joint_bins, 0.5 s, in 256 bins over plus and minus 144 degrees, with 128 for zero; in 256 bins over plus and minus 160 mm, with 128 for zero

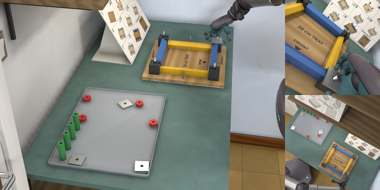R joints 81 74 20 44 19 56 -85, 358 -605 861, -1 2 -100, 100 -2 -1, 35, tips 15 12 111, 15 81 112, 6 43 72, -10 40 62, -21 39 56. Torso joints 702. Base. Camera 391 1155 1755, 15 -81 -57, -98 -18 0

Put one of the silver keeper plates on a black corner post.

129 121 129 135 128 128 127 92 128 128 128 128 128 128 128 128 130 128 128 131 128 128 129 128 128 128 128
